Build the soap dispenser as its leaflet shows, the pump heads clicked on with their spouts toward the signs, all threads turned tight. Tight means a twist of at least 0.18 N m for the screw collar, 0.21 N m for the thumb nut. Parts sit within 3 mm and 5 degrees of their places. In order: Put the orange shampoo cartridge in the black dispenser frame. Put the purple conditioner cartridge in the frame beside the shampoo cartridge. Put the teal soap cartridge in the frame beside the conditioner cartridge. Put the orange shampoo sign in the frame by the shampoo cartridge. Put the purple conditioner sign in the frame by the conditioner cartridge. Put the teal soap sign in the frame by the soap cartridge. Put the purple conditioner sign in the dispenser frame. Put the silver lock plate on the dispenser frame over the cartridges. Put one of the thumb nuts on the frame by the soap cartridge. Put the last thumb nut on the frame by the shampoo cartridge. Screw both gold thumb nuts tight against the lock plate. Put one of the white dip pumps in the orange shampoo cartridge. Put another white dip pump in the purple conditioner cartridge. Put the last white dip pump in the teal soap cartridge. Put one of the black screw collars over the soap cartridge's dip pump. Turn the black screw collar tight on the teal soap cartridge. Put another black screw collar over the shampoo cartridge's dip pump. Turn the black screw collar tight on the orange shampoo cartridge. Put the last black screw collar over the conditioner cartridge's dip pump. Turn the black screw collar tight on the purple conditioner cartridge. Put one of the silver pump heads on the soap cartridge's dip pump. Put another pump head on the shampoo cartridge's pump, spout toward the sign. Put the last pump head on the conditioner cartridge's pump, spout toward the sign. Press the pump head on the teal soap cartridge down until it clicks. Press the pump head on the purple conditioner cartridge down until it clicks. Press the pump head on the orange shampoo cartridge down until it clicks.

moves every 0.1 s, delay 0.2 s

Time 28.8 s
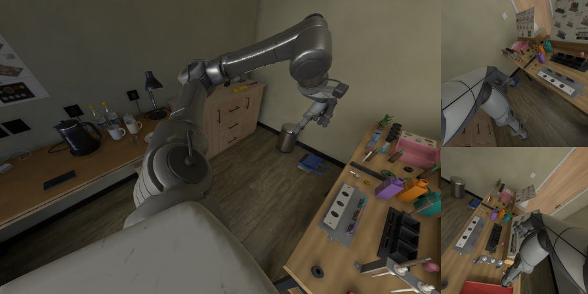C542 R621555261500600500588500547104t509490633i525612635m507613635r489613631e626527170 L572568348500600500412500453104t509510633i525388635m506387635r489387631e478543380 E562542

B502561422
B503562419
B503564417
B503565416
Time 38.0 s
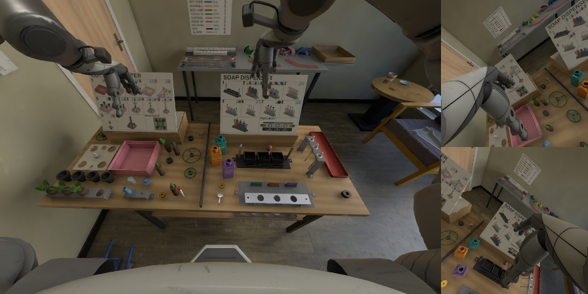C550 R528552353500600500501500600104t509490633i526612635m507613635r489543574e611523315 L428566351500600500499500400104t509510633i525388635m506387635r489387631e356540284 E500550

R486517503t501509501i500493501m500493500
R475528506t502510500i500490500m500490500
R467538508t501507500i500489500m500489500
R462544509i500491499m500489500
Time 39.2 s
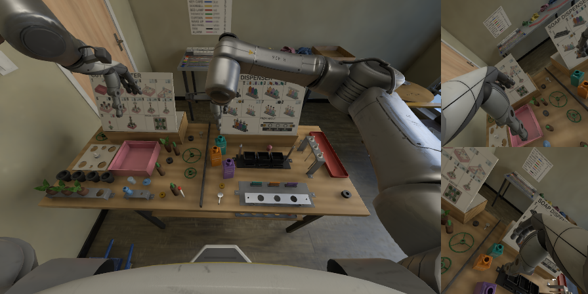C550 R496597362501600499501501600055t512513634i526583636m506583635r489543571e583547331 L428566351500600500499500400104t509510633i525388635m506387635r489387631e356540284 E500550

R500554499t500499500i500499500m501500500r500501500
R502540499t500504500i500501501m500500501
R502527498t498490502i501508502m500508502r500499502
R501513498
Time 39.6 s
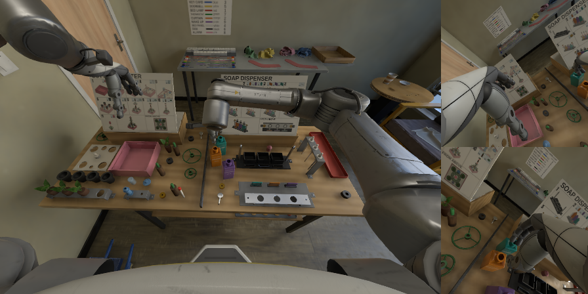C550 R492623363501600499501501600028t515530632i525573634m507574633r489544570e579563331 L428566351500600500499500400104t509510633i525388635m506387635r489387631e356540284 E500550

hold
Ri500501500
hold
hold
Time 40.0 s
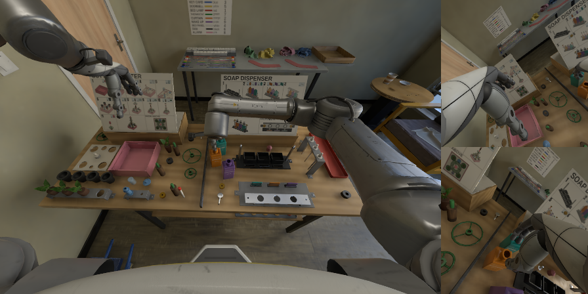C550 R492631363500600500501500600045t514520634i526581636m507582635r489543572e579567330 L428566351500600500499500400104t509510633i525388635m506387635r489387631e356540284 E500550

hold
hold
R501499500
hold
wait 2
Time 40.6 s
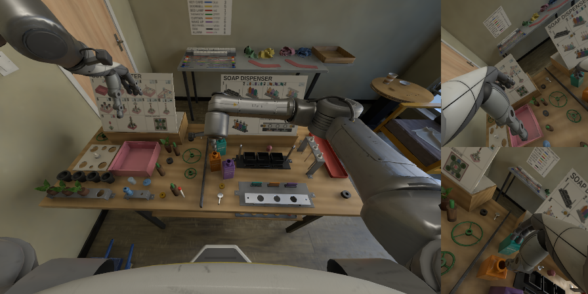C550 R492631363500600500501500600046t514520634i526582636m507582635r489543572e579567330 L428566351500600500499500400104t509510633i525388635m506387635r489387631e356540284 E500550

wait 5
R501495493
R501492486
R500492481e501502500
R500494481
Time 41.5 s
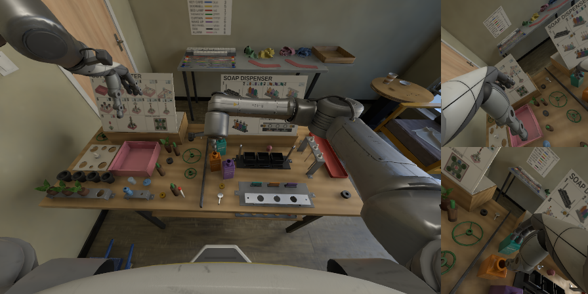C550 R492629361500600500501500600046t514520634i526582636m507582635r489543572e579566330 L428566351500600500499500400104t509510633i525388635m506387635r489387631e356540283 E500550

R500502487
R501508495
R501507498
R501502499
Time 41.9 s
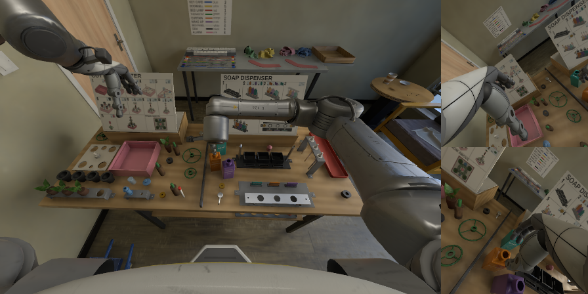C550 R492629355500600500501500600046t514520634i526582636m507582635r489543572e579566330 L428566351500600500499500400104t509510633i525388635m506387635r489387631e356540284 E500550

hold
hold
R501506499t500502500i500497500m500499500
R501513500501499500500t501505500i500494500m500495500
R501516500t501505500i500494500
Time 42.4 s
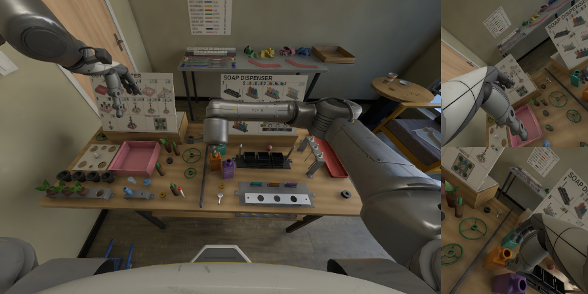C550 R492630355500600500501500600046t514520634i526582636m507582635r489543572e579568330 L428566351500600500499500400104t509510633i525388635m506387635r489387631e356540284 E500550

R501516499t501505500i500494500m500495500
R502515499t501504500i500494500m500495500
R501513498t501504500i500494500
R501507498t501504500i500493499m500495500
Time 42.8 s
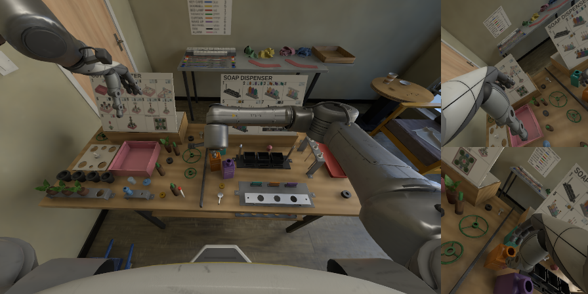C550 R492637356500600500500500600036t514525634i526575636m507577635r489543572e579571329 L428566351500600500499500400104t509510633i525388635m506387635r489387631e356540284 E500550

Rt501504500i500493499m500495500
Rt501504500i500494500
Rt500501500m500495500
Rt500499500i499501500m500495500
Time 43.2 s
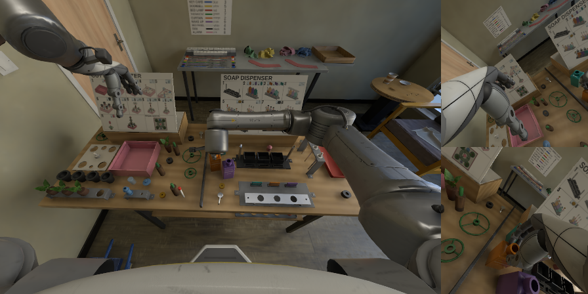C550 R492640355500600500500500600024t515529634i526567635m507571635r489543572e579573328 L428566351500600500499500400104t509510633i525388635m506387635r489387631e356540284 E500550

Rm500495500
Rt501507499i499495499m500499499
Rt502520495i499489497m500495497r500501497
Rt502519495r500500497
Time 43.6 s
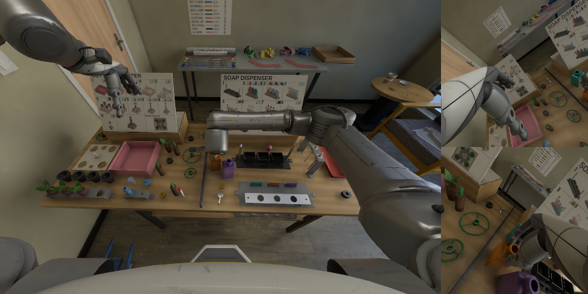C550 R492640355500600500500500600023t515528634i525566635m507567636r489543572e579573328 L428566351500600500499500400104t509510633i525388635m506387635r489387631e356540284 E500550

Rt502519495i498490497m500493497r500500497
Rt502521494i497488496m500492497r500500497
Rt502522493m499491496r500500497
R501498499t502523492i498487495r500500497
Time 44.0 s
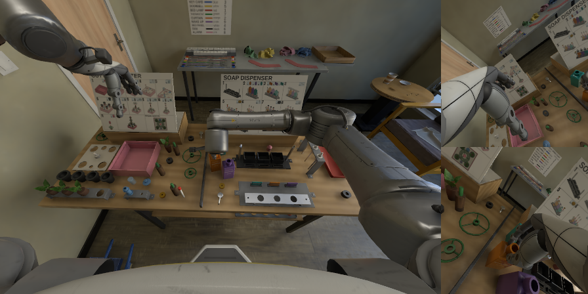C550 R492640355500600500500500600019t515531634i526565636m507567635r489543569e579573328 L428566351500600500499500400104t509510633i525388635m506387635r489387631e356540284 E500550

R501489499t502523492i498486495r500501497
R501478499t502523492m500490496r500501497
R500463499t502524492r500501497e502483504
R501452499t502525491i497485494m500489495r500501497
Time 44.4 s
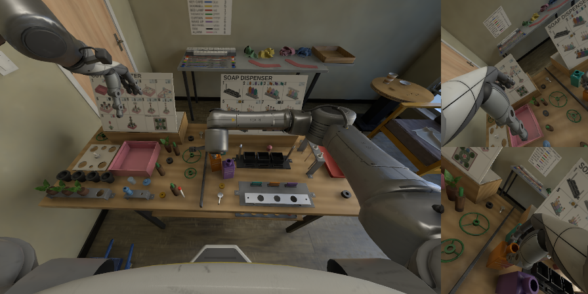C550 R492639355500600500500500600018t515532634i526565636m506567635r489544565e579572329 L428566351500600500499500400104t509510633i525388635m506387635r489387631e356540284 E500550

R502446499t503528489i496483493m500488494
R504445500t503530488m500487494r500501498
R511447502499502500500t503530488i496483493r500502499
R520450504499503500500t503530489m499488495e516473498
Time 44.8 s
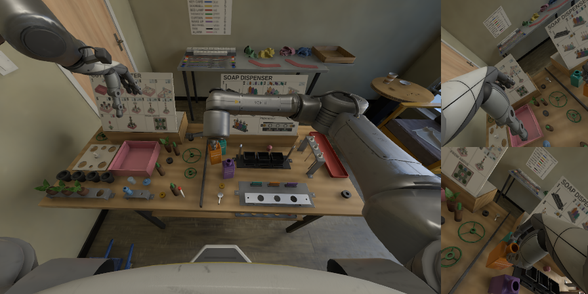C550 R492620355500600501500499600017t515532634i527564636m507566634r489545561e580561331 L428566351500600500499500400104t509510633i525388635m506387635r489387631e356540284 E500550

R532458508500504500500t503530489
R542467511500506500500t503530489
R550479512500507500500t503530489
R552489513500507500500t503530489i496482493
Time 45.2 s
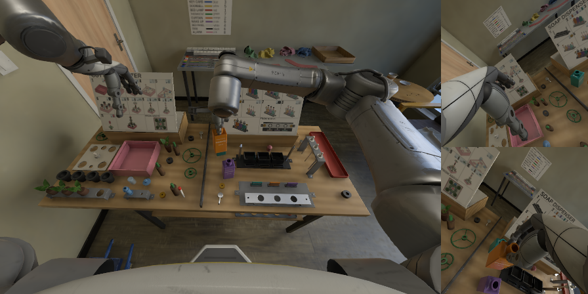C550 R500599358500600500504500600017t516532634i526564636m506566635r489547560e587549330 L428566351500600500499500400104t509510633i525388635m506387635r489387631e356540284 E500550

R553497514500507499500t503530489
R552504513500507499500t503530489
R547517512500507499500t503530489e532512480 Le501502502
R540530510500506500500t503530489
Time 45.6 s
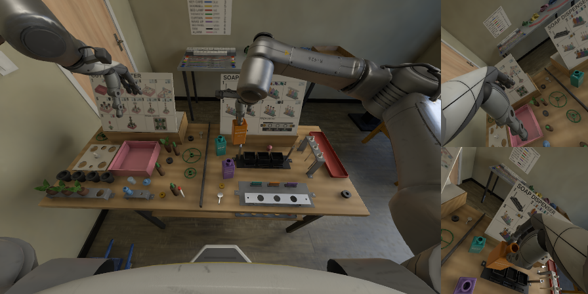C550 R521594364500600500514500599017t516532634i526564636m506566635r489547560e604544322 L428566351500600500499500400104t509510633i525388635m506387635r489387631e356540284 E500550

R526542506t503530489
R512549502501501500500t503530489
R503549500t503530489
R500543499t503529489
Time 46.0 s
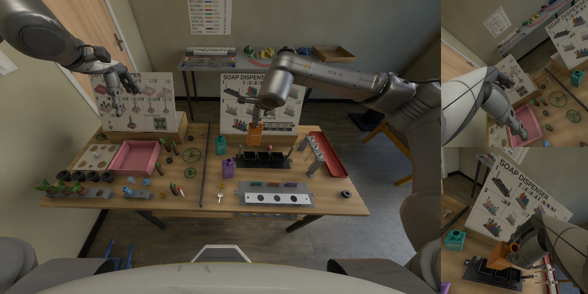C550 R538605368500600500522500598017t516532634i526565636m506566635r489547560e615550315 L428565351500600500499500400104t509510633i525388635m506387635r489387631e355540284 E500550

R500531498t503529489
R500520498t503529489
R500508499t503530489
Rt503529489
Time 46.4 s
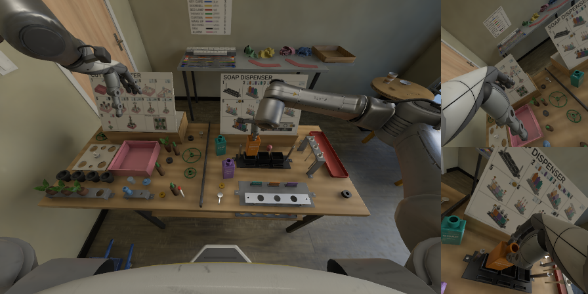C550 R539624368500600500522500598017t516532634i526564636m506566635r489547560e615560314 L428565351500600500499500400104t509510633i525388635m506387635r489387631e356540284 E500550

Rt503529489
Rt503529489
Rt503529489
Rt503529489i496481492
R501499498500501500500t503529489
R502499497501504501500t503529489
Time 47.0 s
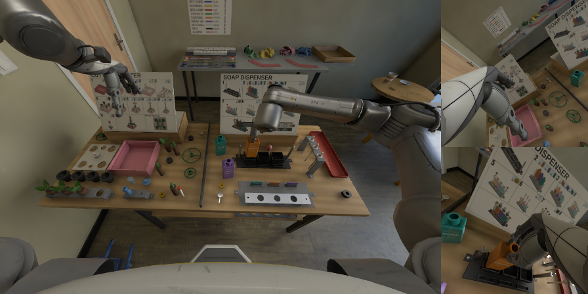C550 R539626369500600501522499598017t516532634i526564636m506566635r489547560e615562314 L428565351500600500499500400104t509510633i525388635m506387635r489387631e356540284 E500550

R502500497502506502500t502530489m500489495
R501503497502505502500t502529489
R501506498t502529489
R501509499t502529489
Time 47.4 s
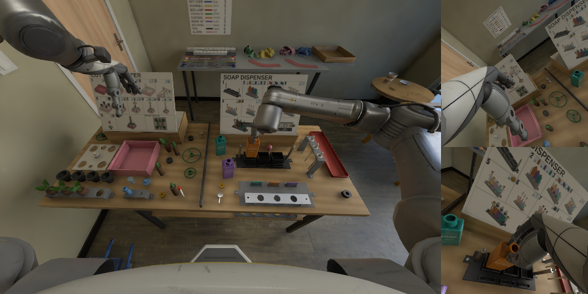C550 R539627368498600502528498596018t515532634i525565636m506566635r489547560e615562314 L428565351500600500499500400104t509510633i525388635m506387635r489387631e356540284 E500550

R501513499t502529489
R500517498t502529489
R500518499t502529489
R501523498t502530489m500490496
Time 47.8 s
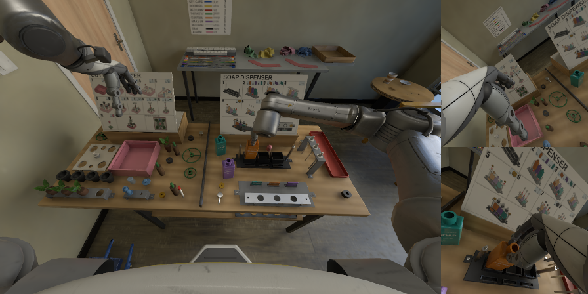C550 R539631368498600503529498596018t515532634i525564636m506566634r489547560e615565313 L428565351500600500499500400104t509510633i525388635m506387635r489387631e356540284 E500550

R502524499t502530489
R503524500t503530488i498484494m500488495
R503522499t503530488
R502516498t503530489
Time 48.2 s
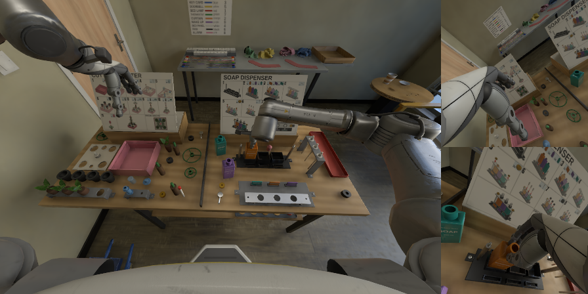C550 R539637369498600503529497596018t515531634i525564635m506566634r489547560e614568314 L428565351500600500499500400104t509510633i525388635m506387635r489387631e356540285 E500550

Rt503530489
R502512498t503530489
R502507498t503530489
R501502498t503530489
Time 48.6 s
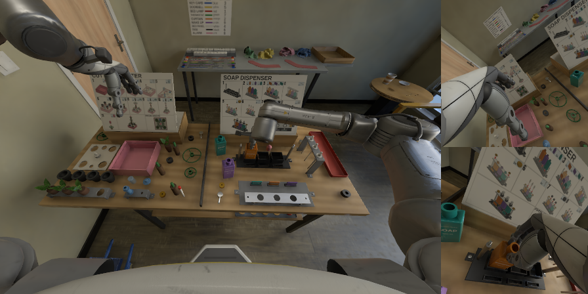C550 R539638370497600503529498596017t516532633i526564636m507566634r489547560e614570314 L428565352500600500499500400104t509510633i525388635m506387635r489387631e356540285 E500550

R501498498t503530489
Rt503530489
R501498498t503530489
Rt503530489
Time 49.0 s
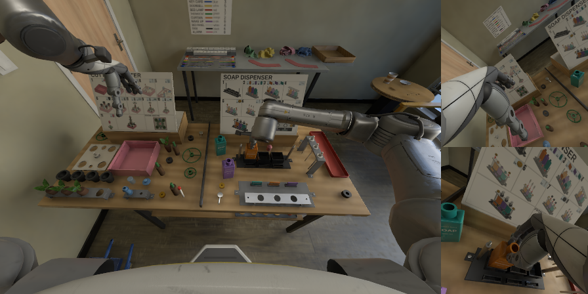C550 R539638368498600503529498596018t515532634i526564636m507566634r489547560e614569313 L428565351500600500499500400104t509510633i525388635m506387635r489387631e356540284 E500550

Rt503530489
Rt502523493i497487496m499490496
Rt501508498i499496499m500497499
Rt500499500i500500499m500501500
Ri500500499
Rt500499500i500501500m500501500
hold
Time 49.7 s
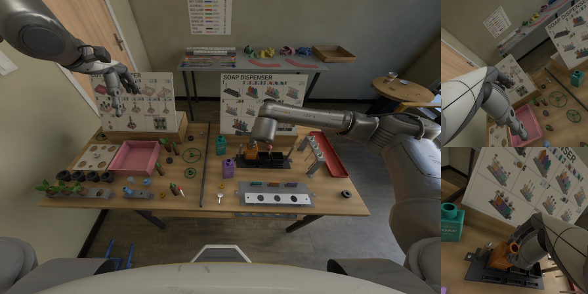C550 R539638368498600503529498596020t515531634i526566636m507567635r489547560e614569313 L428565351500600500499500400104t509510633i525388635m506387635r489387631e356540284 E500550

Rt500498500i500502500m500503500
Rt499494500i499508500m500507500r500499503
Rt499491500i500514499m500511500r500497507
Rt498490500i499513499m500511500r500497507
Rt499495500r500498507
